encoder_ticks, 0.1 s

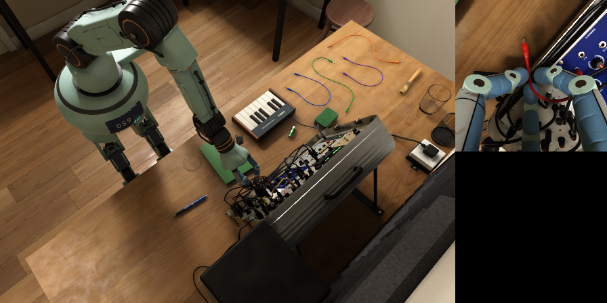R joints -19 44 115 21 -29 -15, 560 161 77, 67 7 -74, 72 15 67, 9, tips 0 -12 146, 10 6 146, -11 6 147. Torso joints 292. Base. Camera 880 -187 1099, -39 31 -87, 66 75 -3
1835,2550,3357,2285,1715,1880,9,0,-12,146,10,6,146,-11,6,147,292,0,0,2048

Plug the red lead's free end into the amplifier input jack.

1835,2551,3356,2284,1716,1880,0,0,-8,146,6,3,146,-6,3,147,292,0,0,2048
